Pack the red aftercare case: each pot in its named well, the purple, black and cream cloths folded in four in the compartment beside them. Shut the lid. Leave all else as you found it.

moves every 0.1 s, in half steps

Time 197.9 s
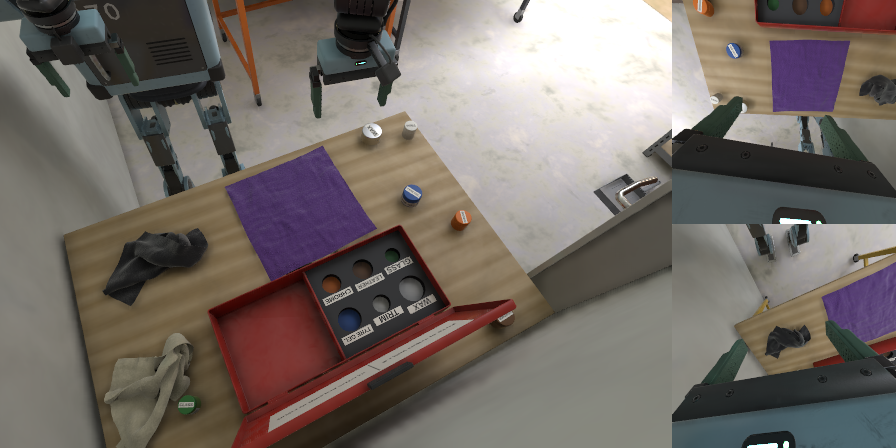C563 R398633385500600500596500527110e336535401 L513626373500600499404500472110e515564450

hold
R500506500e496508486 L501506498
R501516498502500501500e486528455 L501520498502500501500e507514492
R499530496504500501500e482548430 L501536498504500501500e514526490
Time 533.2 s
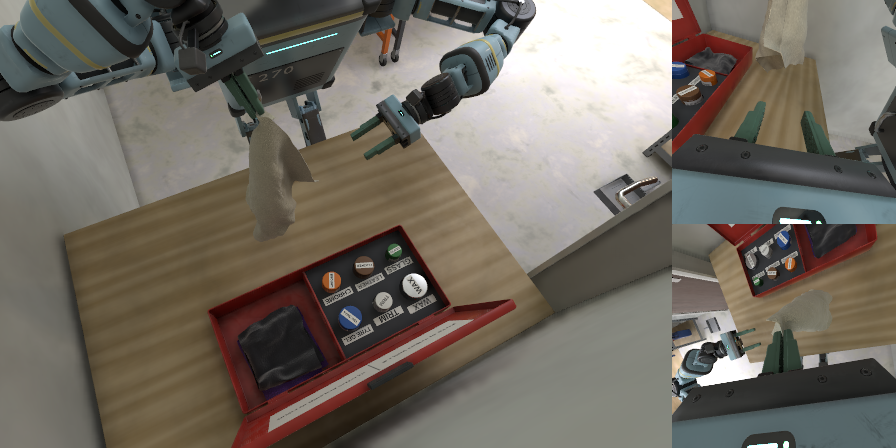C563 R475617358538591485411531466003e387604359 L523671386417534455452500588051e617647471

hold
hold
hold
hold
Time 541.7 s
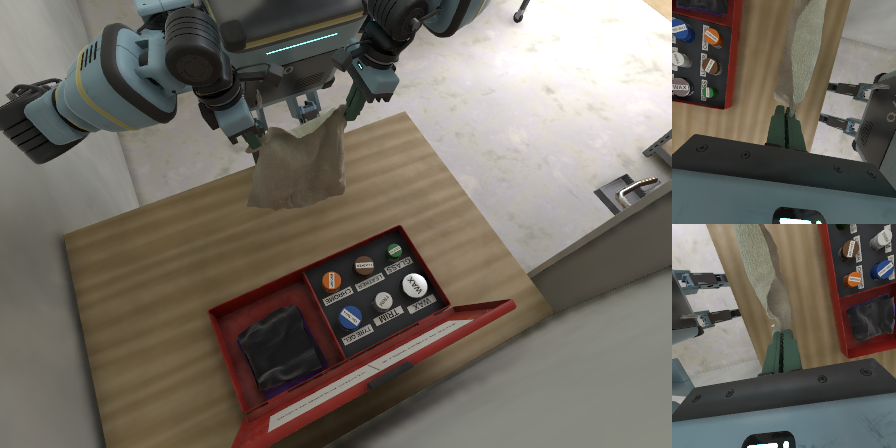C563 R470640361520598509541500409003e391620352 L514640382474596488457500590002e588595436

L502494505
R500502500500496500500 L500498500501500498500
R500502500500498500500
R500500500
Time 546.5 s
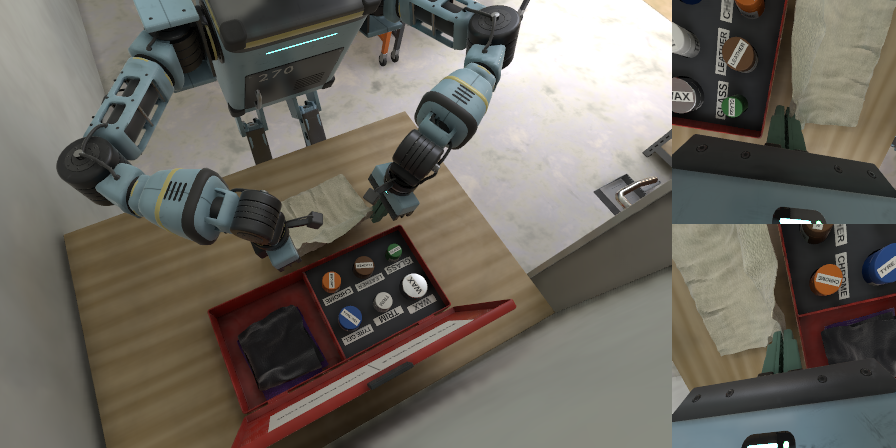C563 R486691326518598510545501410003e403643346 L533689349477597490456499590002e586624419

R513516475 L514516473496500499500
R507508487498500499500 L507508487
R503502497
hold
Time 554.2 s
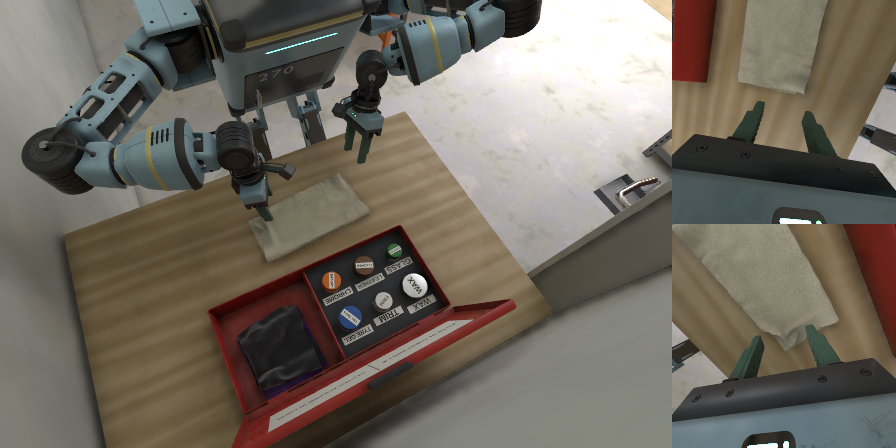C563 R470697360516599497508496400060e385646352 L523694398490593464451527583053e597613435

R521498505504530506505 L518496502506500502503e515488524
R521500505504530506500e540496484 L518496502506500502500
R520502505504532506505e539494486 L517496500504502501503
R520504505504532506500 L519498500504502501500
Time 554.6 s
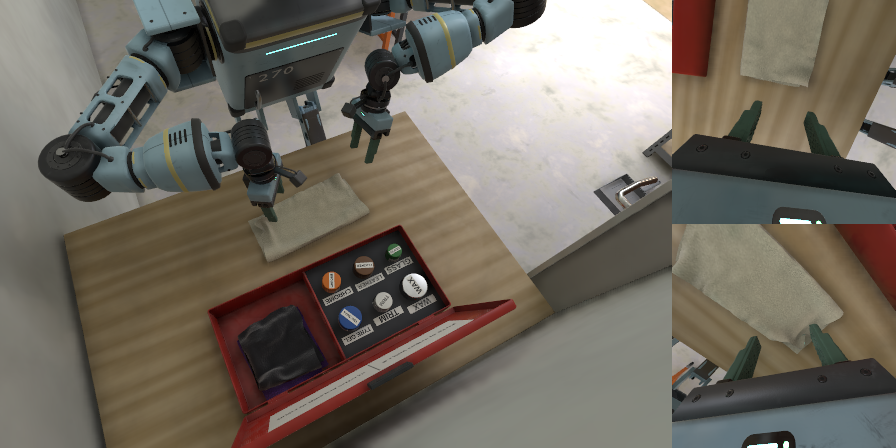C563 R475697361511599497484499401070e394645349 L527693398488594467452523584059e600612440

R520506505504532506503 L518498502505502504503
R521508505504532506500 L517498500505500504500
R523510506503532503504 L517500500503500503504
R521512505501532503500 L515500499502502505500
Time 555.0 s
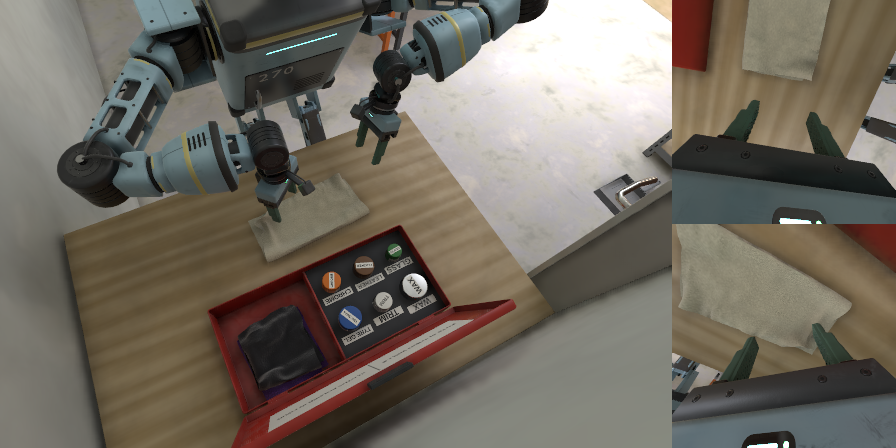C563 R480699362506600498460500408077e401647346 L531693398485594470452519585066e604612445

R521514505501532503503 L515502499504502508503
R522516504503532503500 L515502499502502505500
R520518503503532503504 L515504499502502505503
R520520503501532503500 L513504498502502505500
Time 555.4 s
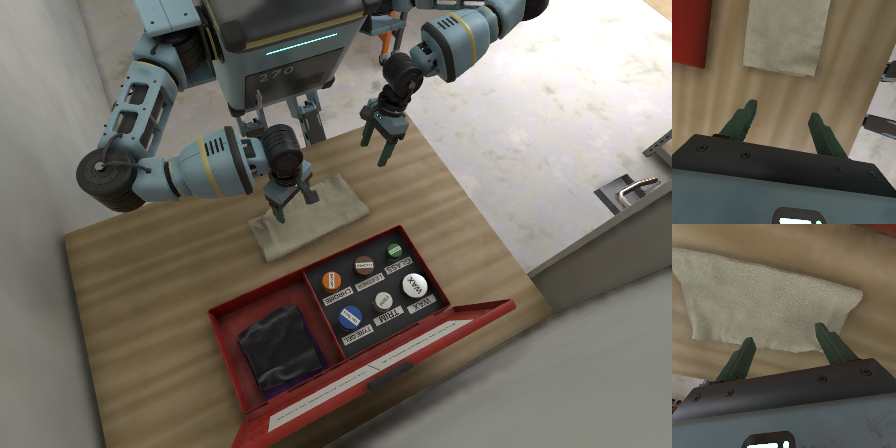C563 R484702363503600498439500421084e408650345 L534694398481594473452515587072e607615449

R520520505501532503503 L513504500502500505504
R520518505501532503500 L513504498502500505500
R520518503501530503503e526506499 L513504498504502506500
R520518503502528501500 L513504500504502506500
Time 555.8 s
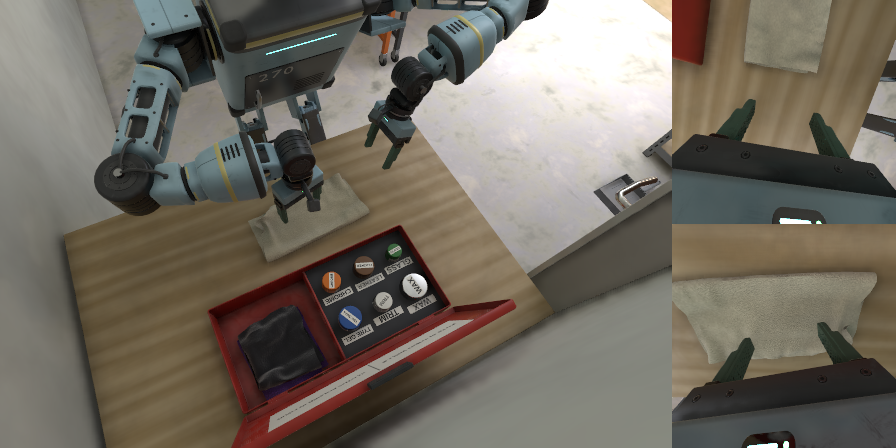C563 R489707364500600498422499438090e414652345 L537694398477594475453511587076e609617453

R518516504502526501500 L513504500502502505503
R511512504502520501500 L509502499
R508508501502514501500 L505500498501500503500
hold
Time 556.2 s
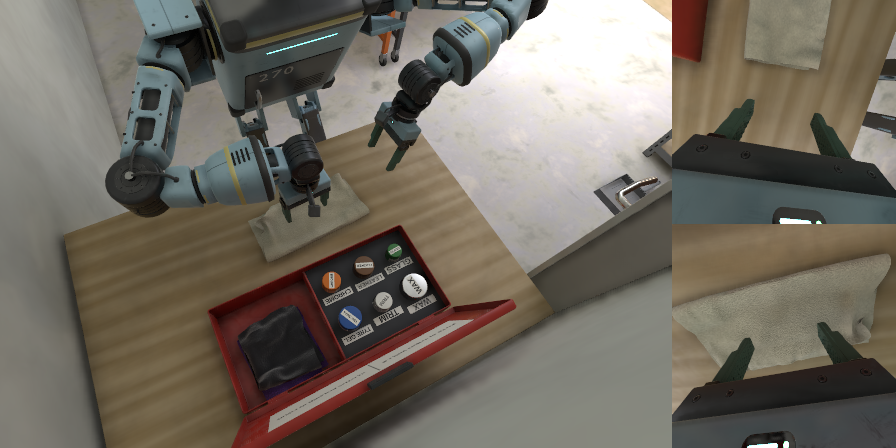C563 R492709364500600499413499451090e418654345 L539695398474594477453508588079e611618455

L500500500
hold
hold
R497512501
R497526501
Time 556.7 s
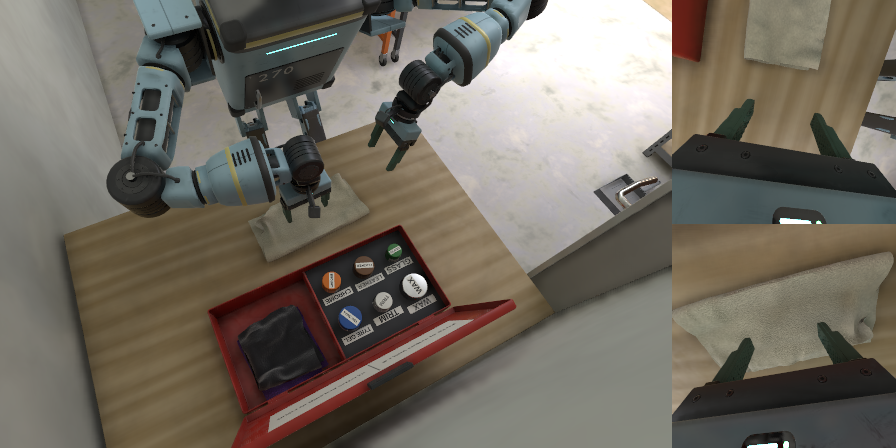C563 R492711364500600500413499451090e417655345 L539695398473594477453508588079e611618455

R498532499
R498530499
R498522499
R500514500
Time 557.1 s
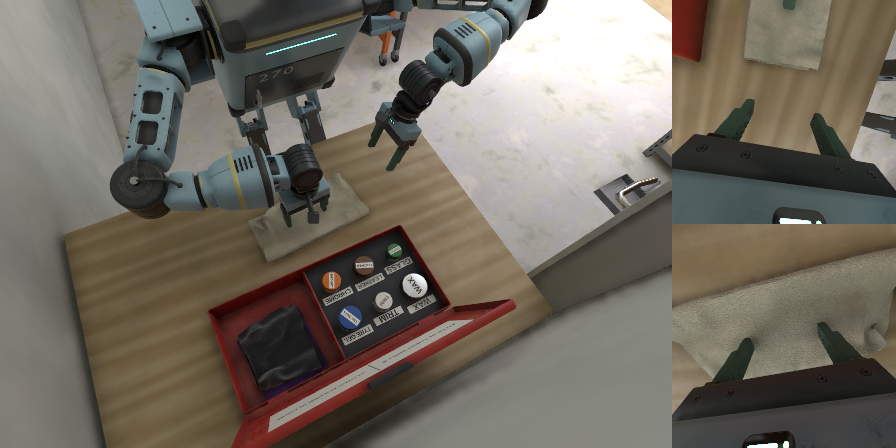C563 R491717364499600500413499451090e417658346 L539695398473594477453508588079e611618455

R500510500
R500510500
hold
R500504500
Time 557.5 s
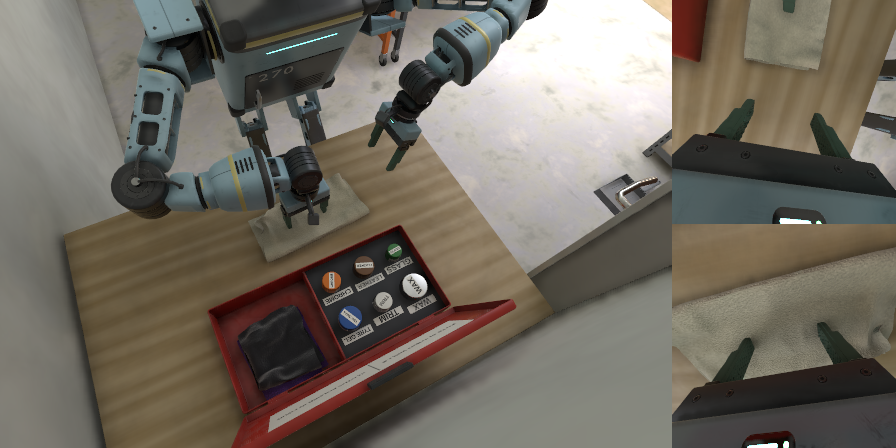C563 R491718364499600500413499451089e417659346 L539695398473594477453508588079e611618455

hold
hold
R500504500500500500493
hold
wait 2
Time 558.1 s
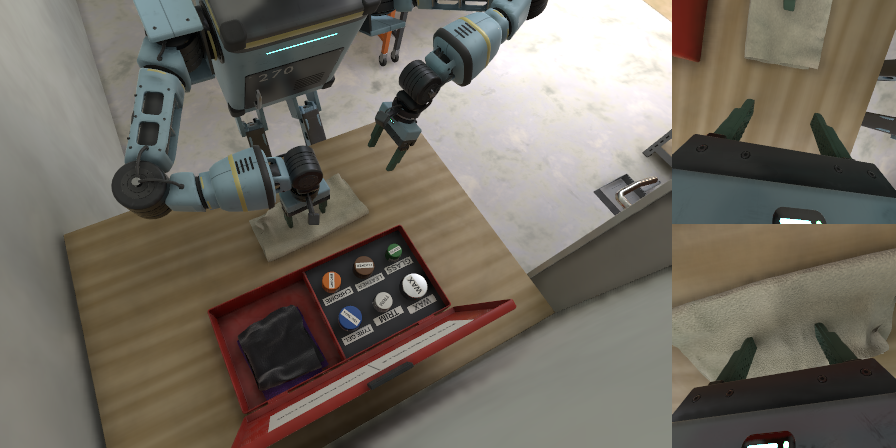C563 R491718364499600499413499451083e417659346 L539695398473594477453508588079e611618455

R500504500500500500492
hold
hold
hold
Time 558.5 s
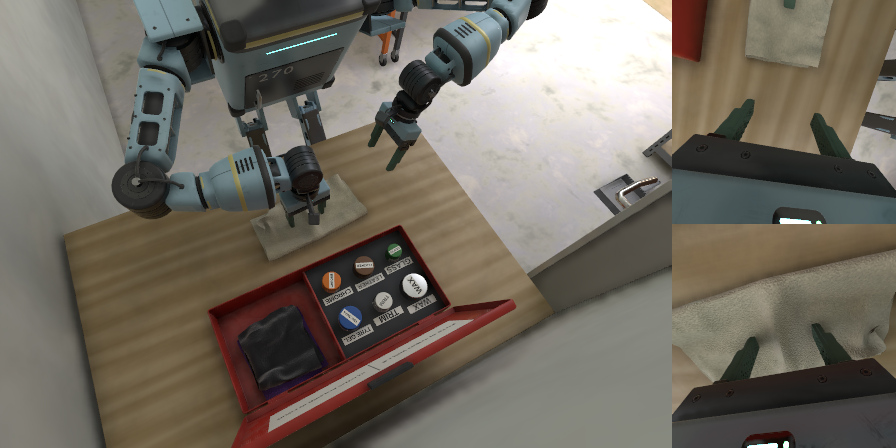C563 R491718364499600499413499451075e417659346 L539695398473594477453508588079e611618455

R500504500500500500492
hold
hold
hold
R500504500500500500492
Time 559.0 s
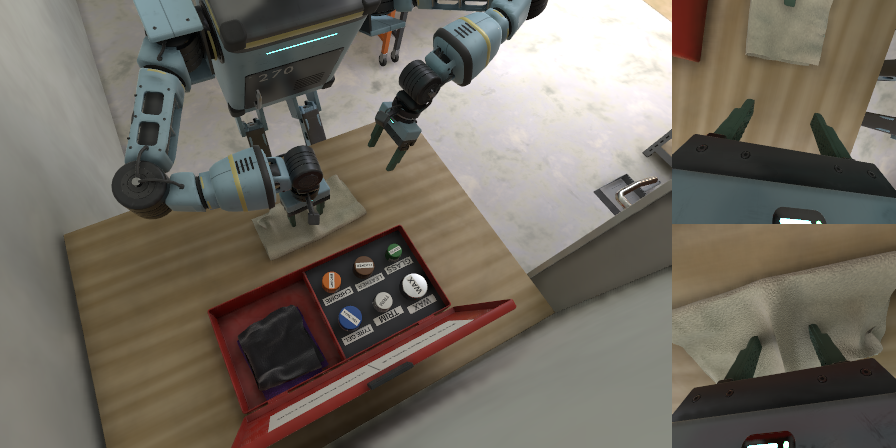C563 R491718364499600499413499451068e417659346 L539695398473594477453508588079e611618455

hold
hold
hold
R500504500500500500492
hold
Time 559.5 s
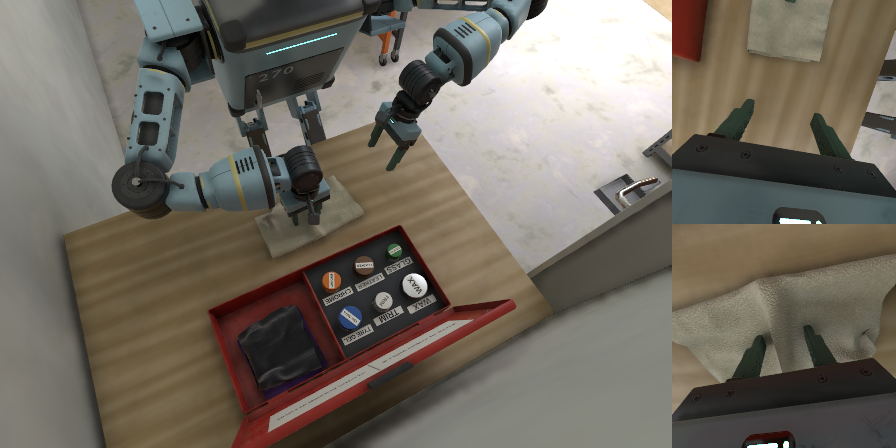C563 R491718364499600499413499451052e417659346 L539695398473594477453508588079e611618455

hold
hold
R500504500500500500493
hold
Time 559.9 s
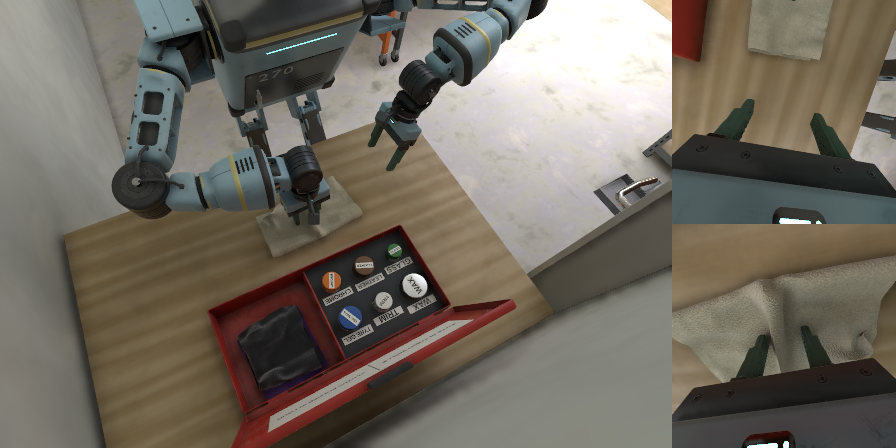C563 R491718364500600499413499451046e417659346 L539695398473594477453508588079e611618455

hold
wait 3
R498504499500500500492
hold
hold
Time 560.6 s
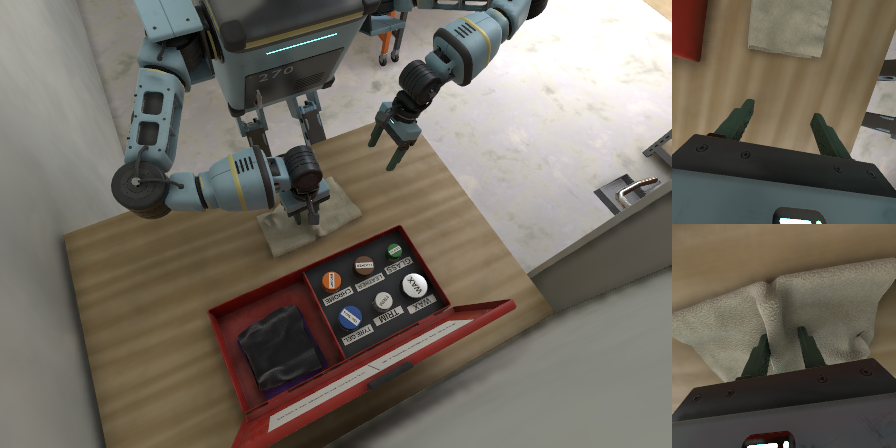C563 R491718364500600499413499451038e417659346 L539695398473594477453508588079e611618455

hold
R500504500500502500492
hold
hold
hold
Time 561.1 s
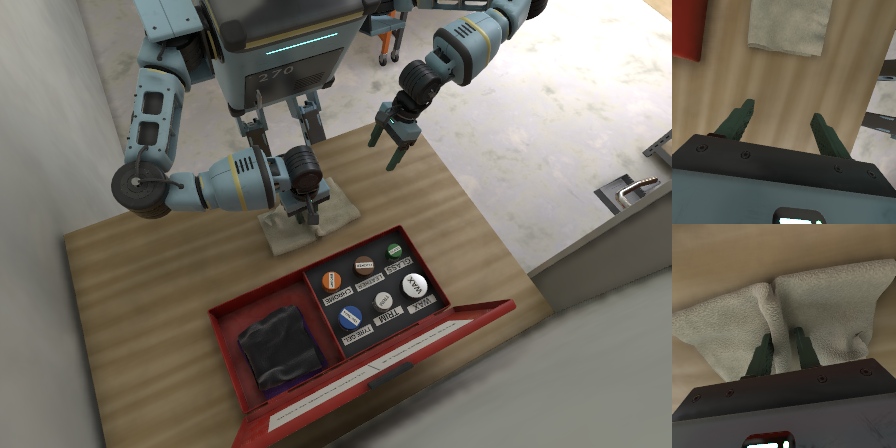C563 R491718364500600499412499452031e417659346 L539695398473594477453508588079e611618455

R500504500502500501492
hold
hold
hold
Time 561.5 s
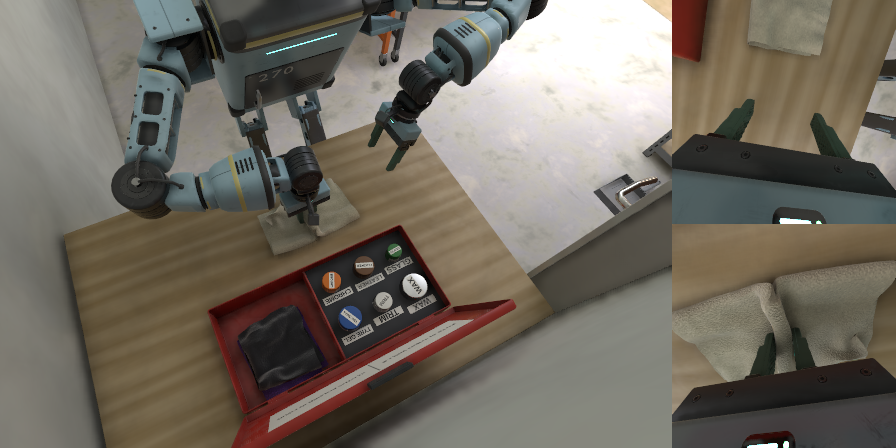C563 R491718364500600500413499452023e417659346 L539695398473594477453508588079e611618455

R500504500500500500492
hold
hold
hold
R499504502500500500492
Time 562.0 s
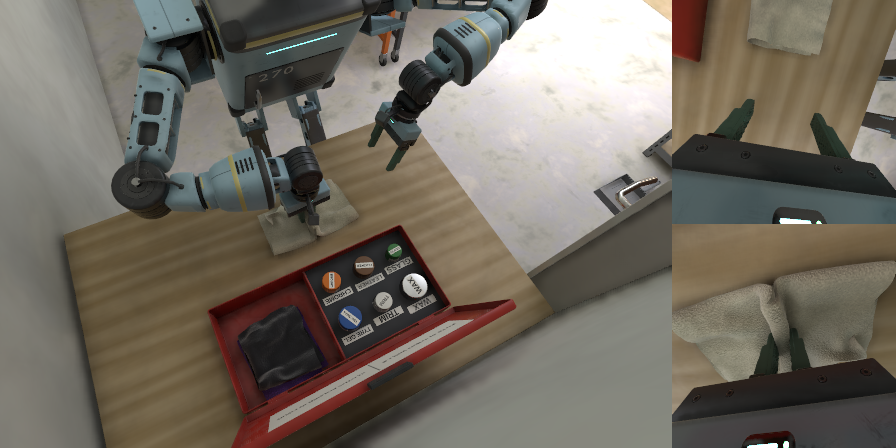C563 R491718364500600499413499451013e417659346 L539695398473594477453508588079e611618455

hold
hold
hold
R498504499499500502494
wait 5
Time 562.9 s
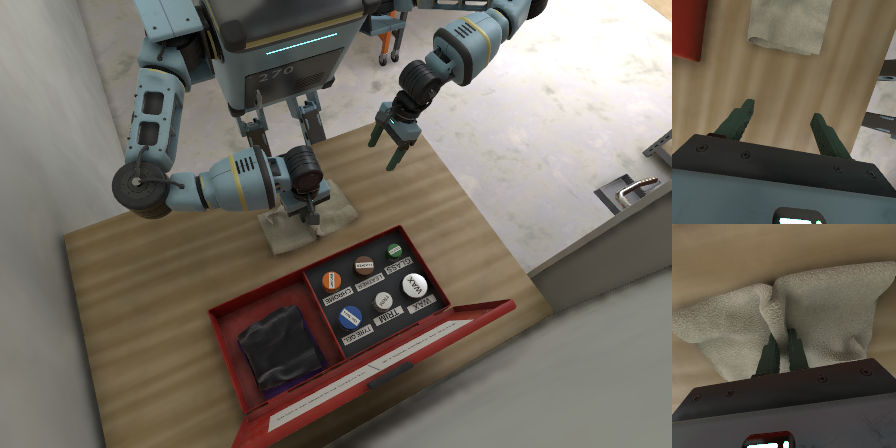C563 R491718364499600499413499451013e417659346 L539695398473594477453508588079e611618455

R498496499
R498486499
R500478500
R499474502
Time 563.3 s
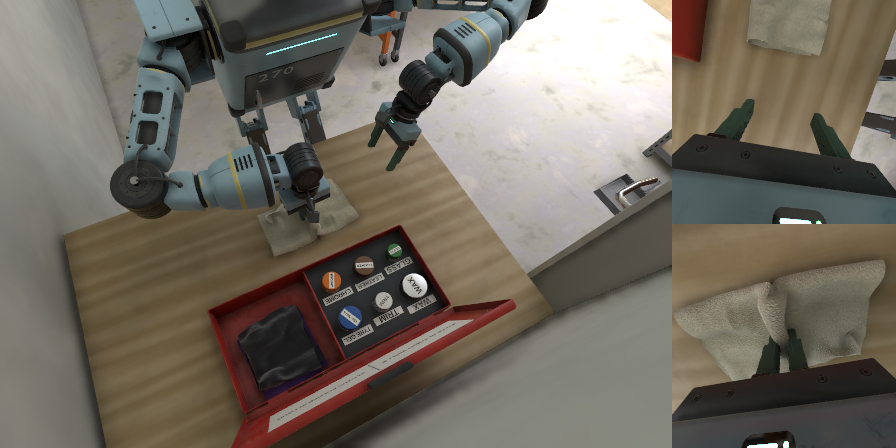C563 R491715364499600499413499452012e417657346 L539695398473594477453508588079e611618455

R499474502
R500474500
R500476500
R500476500e501478496
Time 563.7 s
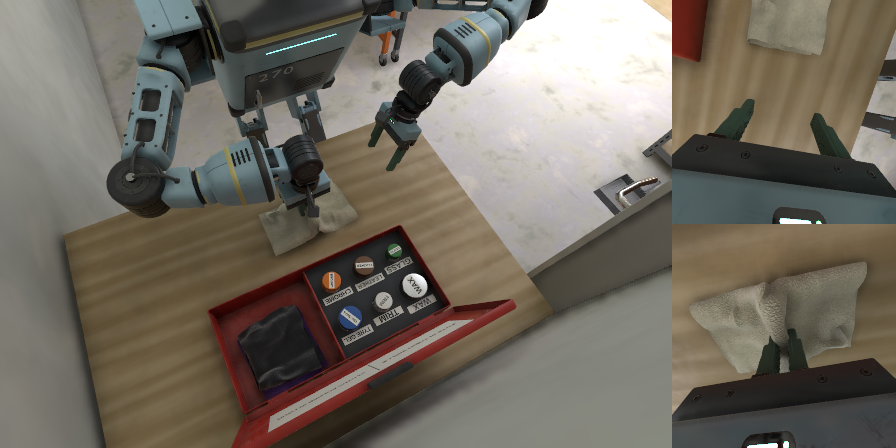C563 R491709364499600499413499451012e417655345 L539695398473594477453508588079e611618455

R500476500e501478496
R500480500e501490498
R500488500
hold
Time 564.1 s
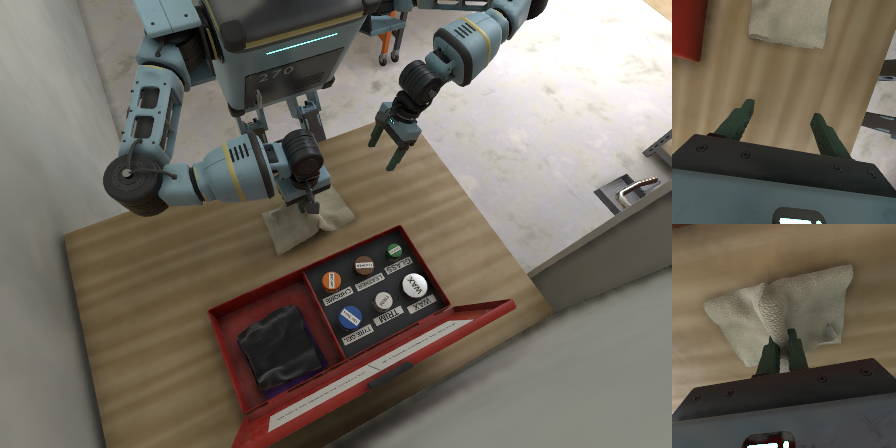C563 R491706364499600499413499452012e417652345 L539695398473594477453508588079e611618455

hold
hold
R500490500
R497478501
R497470501
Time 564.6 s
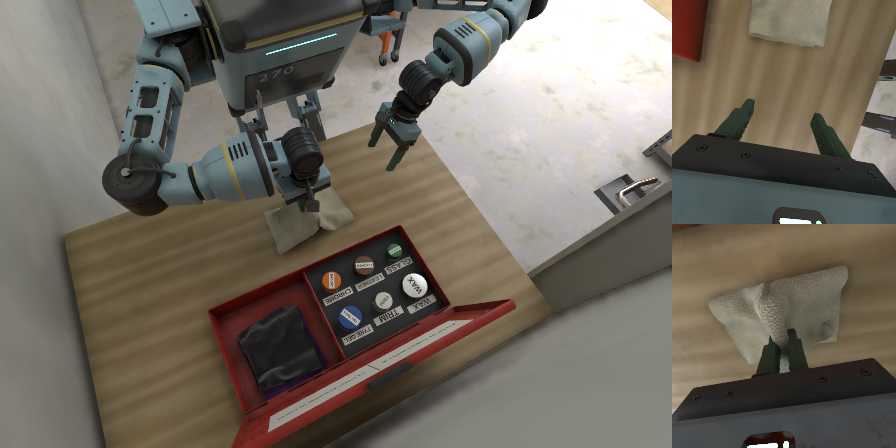C563 R491703364499600499413499451012e417651344 L539695398473594477453508588079e611618455

R497468501
R497466501
R498466499
R498466499
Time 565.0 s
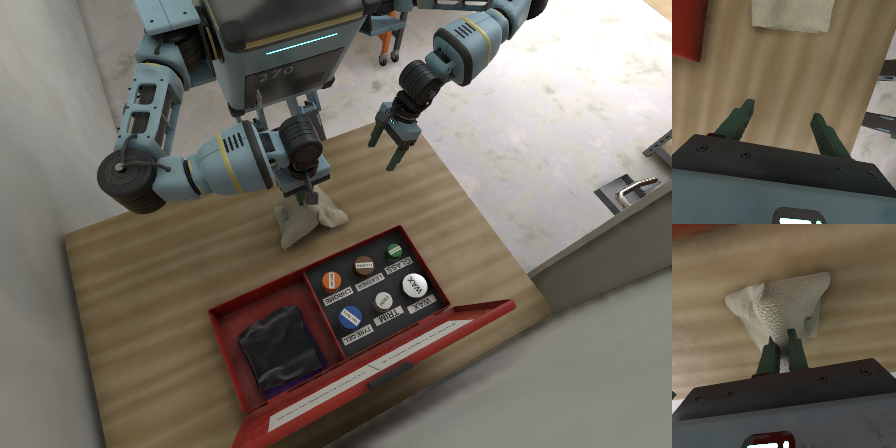C563 R491696365499600499413499452012e417647344 L539695398473594477453508588079e611618455

R497468501
R497468501
R496466501
R497466501
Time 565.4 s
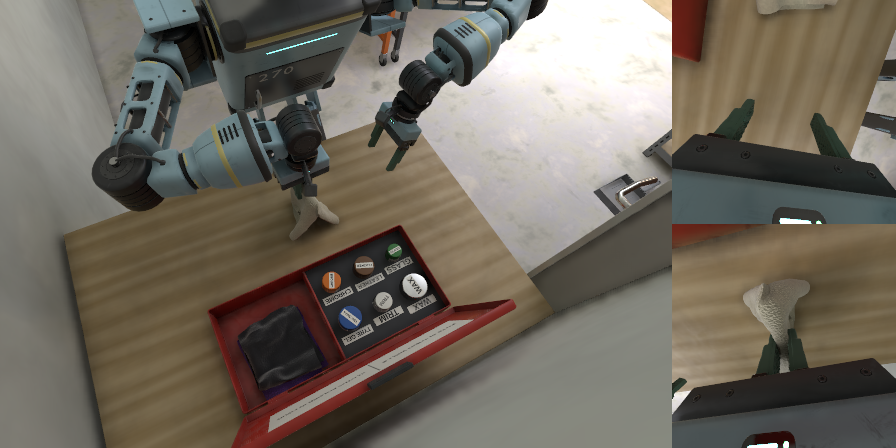C563 R490689365499600499412499452012e417644344 L539695398473594477453508588079e611618455

R497466501
R497470501
R497476501
R500486500
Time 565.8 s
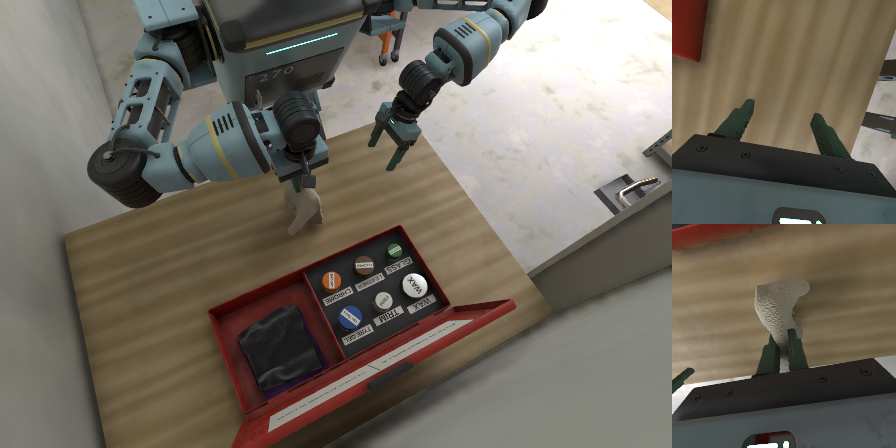C563 R490682365499600499413499452012e417640344 L539695398473594477453508588079e611618455

hold
R500500500
hold
hold
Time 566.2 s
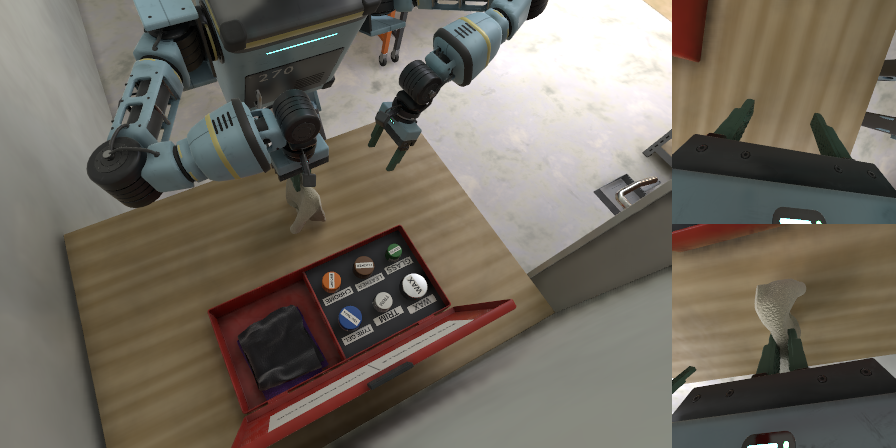C563 R490682365499600499413499452012e418640344 L539695398473594477453508588079e611618455

hold
hold
hold
hold
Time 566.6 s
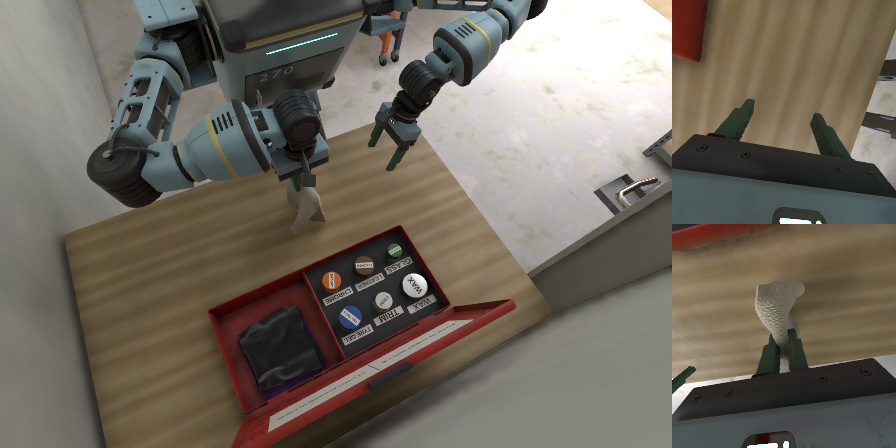C563 R490682365499600499413499452012e418640344 L539695398473594477453508588079e611618455

hold
hold
hold
hold
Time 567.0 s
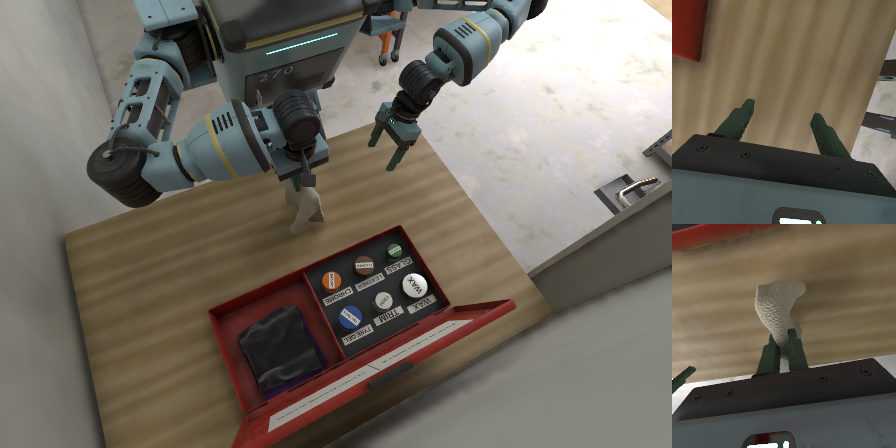C563 R490682365499600499412499452012e418640344 L539695398473594477453508588079e611618455

hold
hold
R495498496500506500500
R491498490500512500500
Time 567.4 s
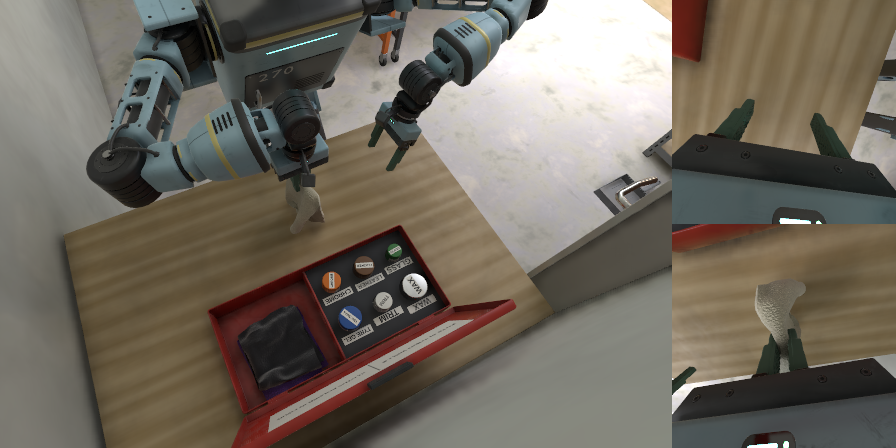C563 R489681365499600499412499453012e417640344 L539695398473594477453508588079e611618455

R485498484501520498500e474492501
R480498480501528498500
R478496479500532500500
R478498477500532500500
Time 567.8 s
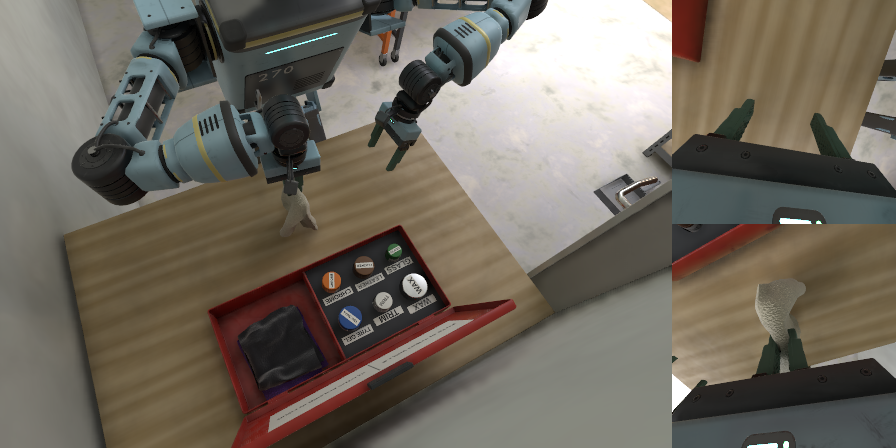C563 R485681361500600499404499471012e411639344 L539695398473594477453508588079e611618455

R476496477500534500500
R476498477500534500500
R476498477500532500500
R476498477500532500500
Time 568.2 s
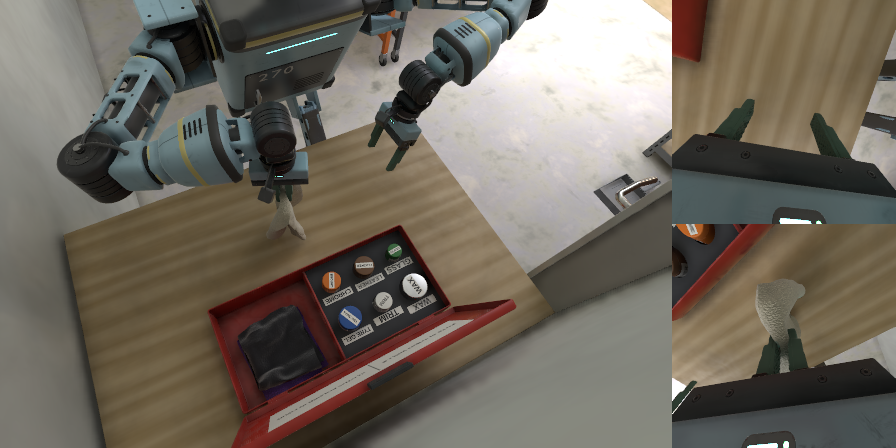C563 R480680356500600499400500496012e405639345 L539695398473594477453508588079e611618455

R477496475500534500500
R479498476500534500500
R479498476500532500500
R477498475500532500500
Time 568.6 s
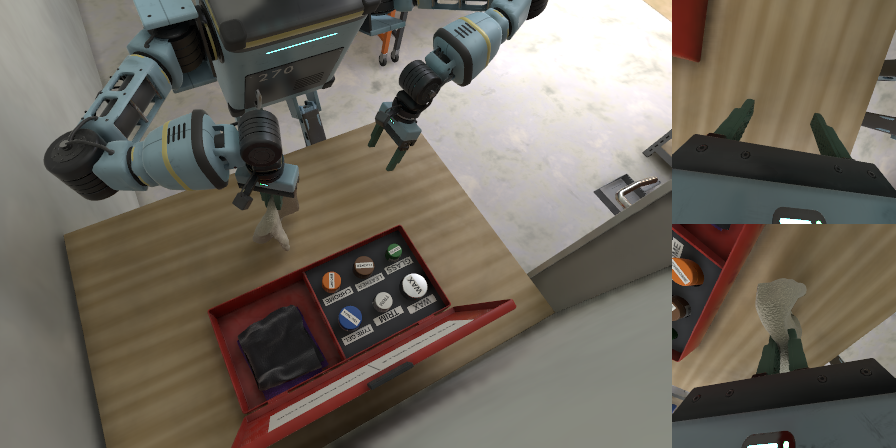C563 R475680351499600499402500521012e400639347 L539695398473594477453508588079e611618455

R478498473502532501500
R477500470502532501500
R477500470502534501500
R478500471501534503500
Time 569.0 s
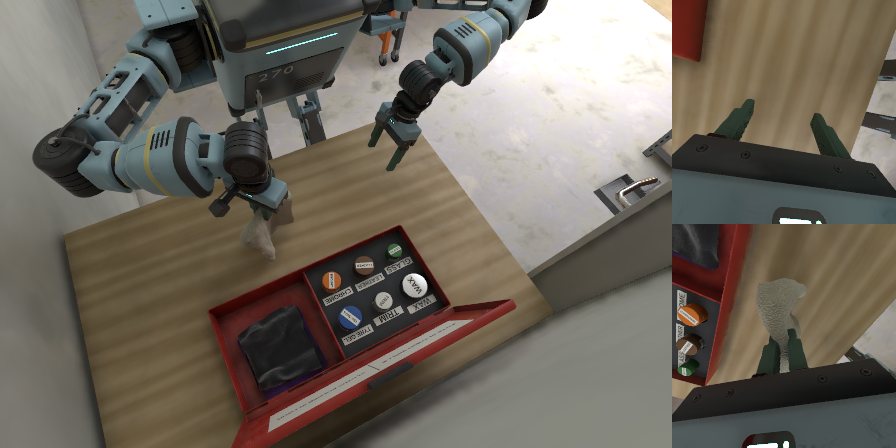C563 R470680345499600501411499545012e395639348 L539695398473594477453508588079e611618455

R479500469501532503500
R479500469502532501500e485492505
R479500469502534501500
R479500469501534503500 L500500500
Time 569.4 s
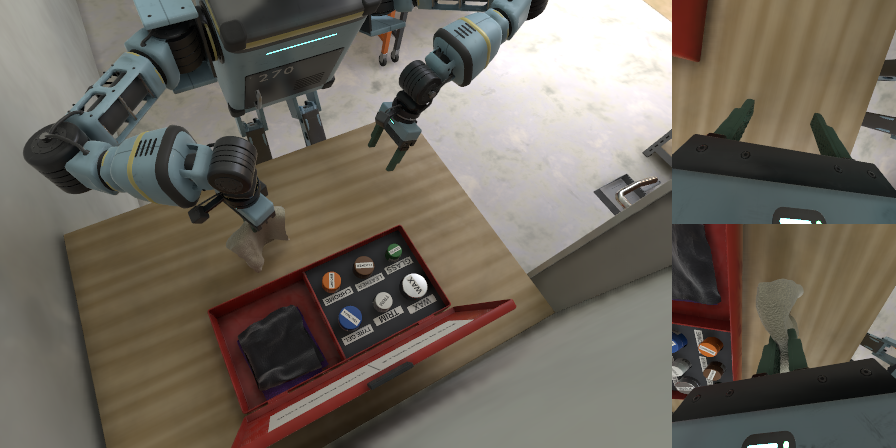C563 R465680338498600502425497566012e391638349 L539695398473594477453508588079e611618455

R479500469501532503500
R481502470500532500500
R480502472500532500500
R480500472501530503500
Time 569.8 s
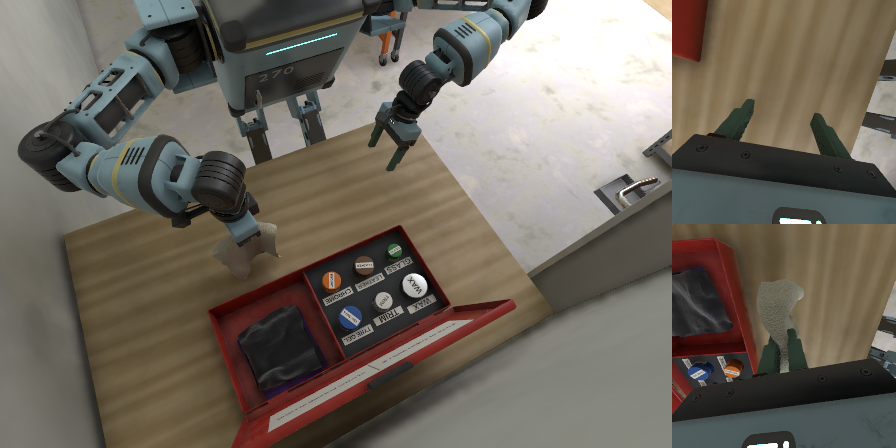C563 R460680332498600503444496583011e388639350 L539695398473594477453508588079e611618455

R485500478501524503500
R490500486500516500495
R494500494500508500500
R499500497
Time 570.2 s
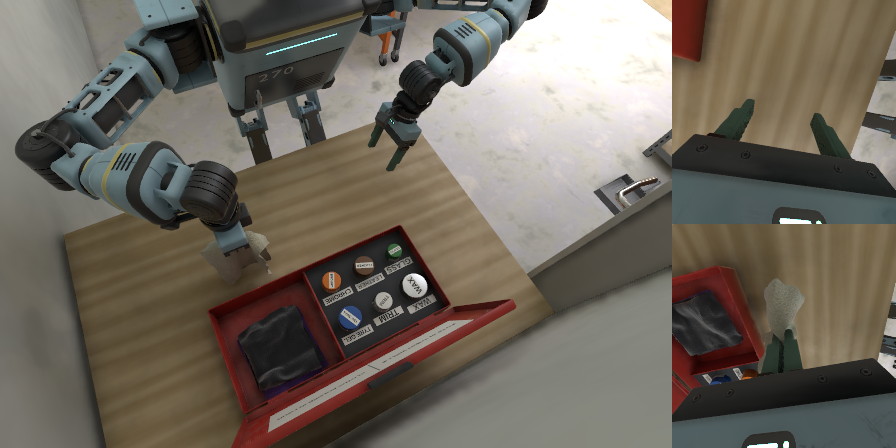C563 R457680328498600504456495589004e387639351 L539695398473594477453508588079e611618455

hold
hold
hold
hold
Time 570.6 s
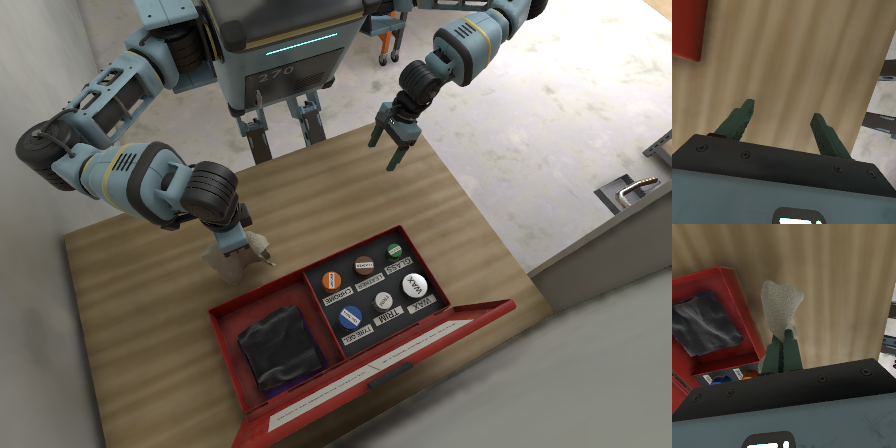C563 R458680328497600504456495589004e388639351 L539695398473594477453508588079e611618455

hold
hold
hold
hold
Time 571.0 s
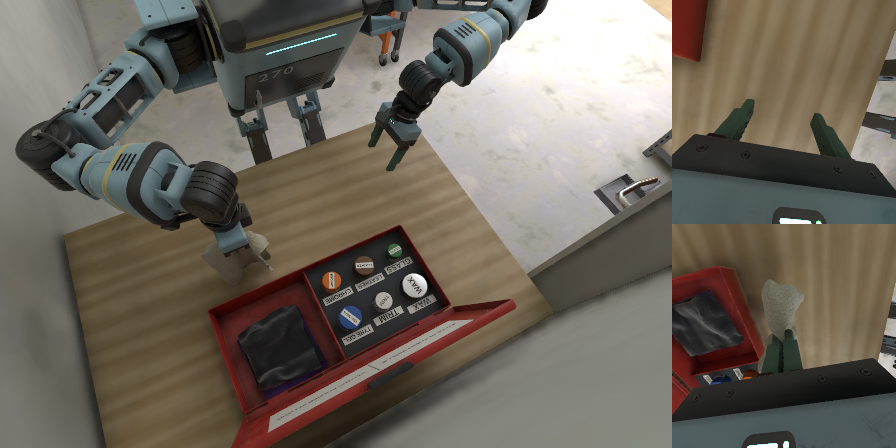C563 R458680328497600504455495589004e388639351 L539695398473594477453508588079e611618455

hold
hold
hold
hold
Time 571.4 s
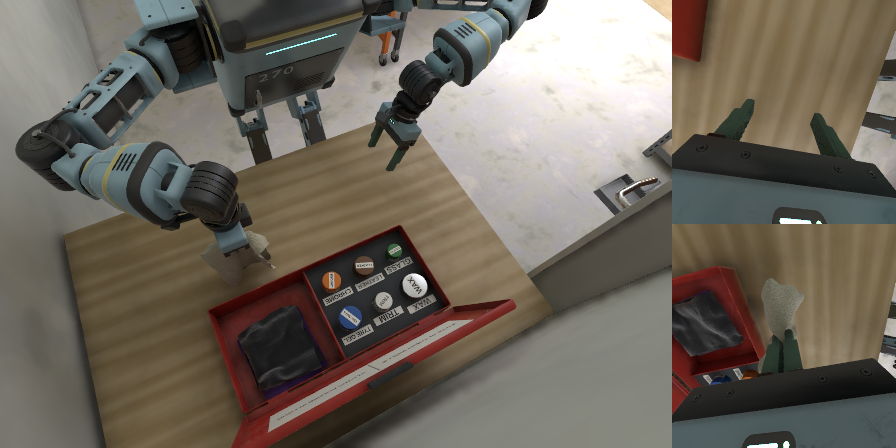C563 R458680328497600504455495589004e388639351 L539695398473594477453508588079e611618455

hold
hold
hold
hold
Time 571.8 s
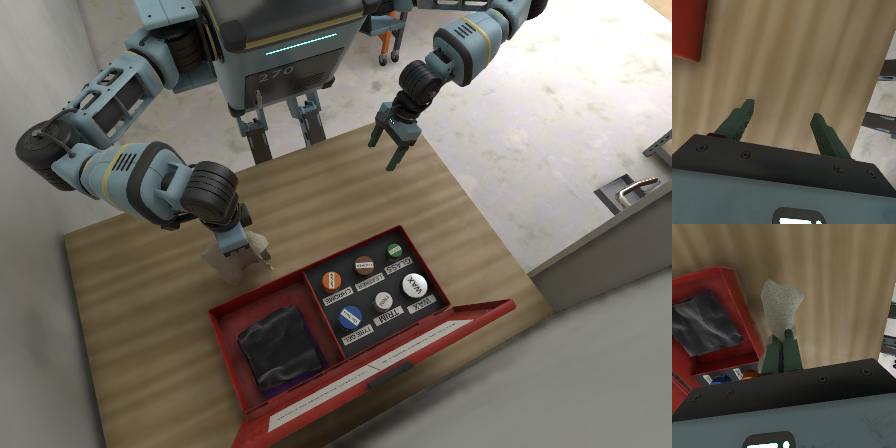C563 R458680328497600504455495589004e388639351 L539695398473594477453508588079e611618455

hold
hold
hold
hold
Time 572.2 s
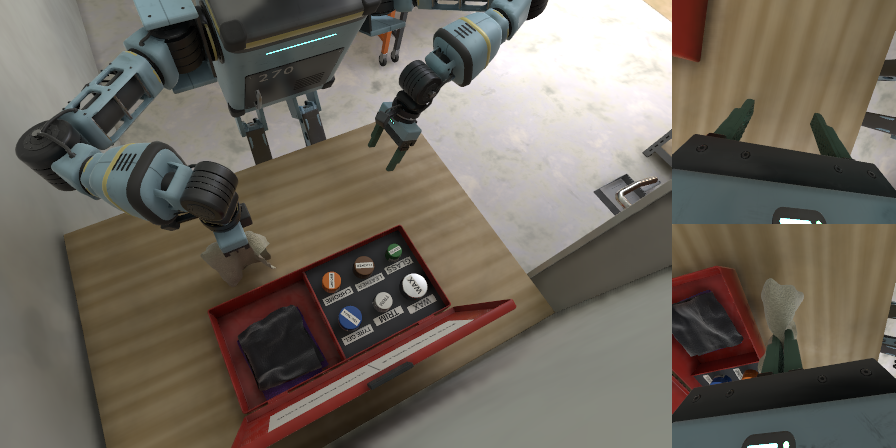C563 R458680328497600504455495589004e388639351 L539695398473594477453508588079e611618455

hold
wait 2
R506502489
R511504476
R517506466
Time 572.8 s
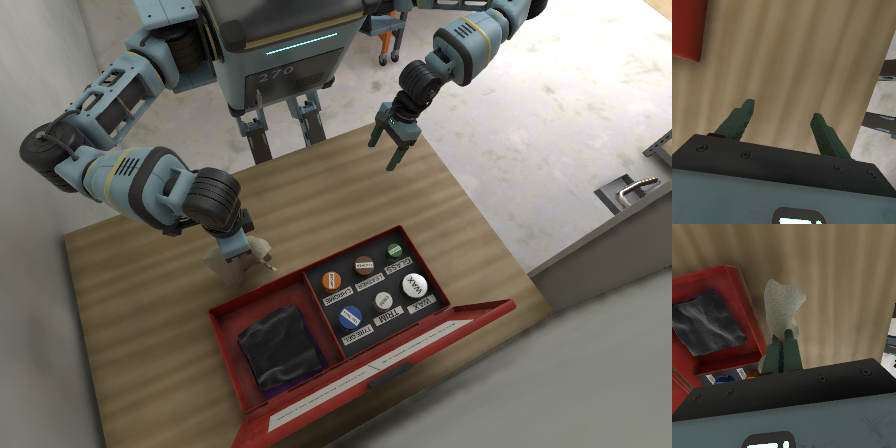C563 R459681325497600505455495589004e389639350 L539695398473594477453508588079e611618455

R518506462
R520506461
R520506461
R520508461
